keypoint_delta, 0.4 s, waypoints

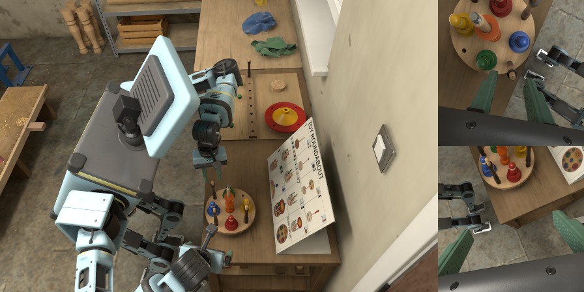R -87 935 361, 12 84 53, 97 1 -23, 110. L -87 1004 654, 2 98 -20, -99 0 -13, 36. Base. Camera 1190, -5 78 62, 100 6 0

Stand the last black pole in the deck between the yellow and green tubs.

R500500500 L528478646517501490508501519 B500500500
